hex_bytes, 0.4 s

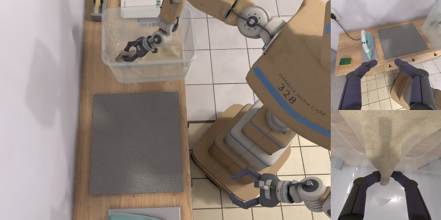R -185 1250 696, -74 67 3, 4 8 -100, 0, tips 0 -8 146, 0 9 145. L 215 950 72, -70 71 13, 18 0 98, 40, tips 0 28 146, 0 -28 147. Camera 1328, 0 95 32, 100 0 0

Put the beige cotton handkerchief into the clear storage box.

7FF7FF8028047EE7FFE388006E186680093D88C8007FF800800800800AF1800800800800800800
